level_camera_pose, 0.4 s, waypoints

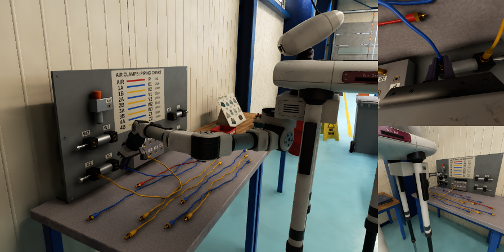R -299 478 1137, -43 87 23, -48 -1 -87, 13. Base. Camera 1443, 0 24 97, 100 -1 0
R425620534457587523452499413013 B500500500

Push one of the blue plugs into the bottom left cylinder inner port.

R421620537456586524451499413000
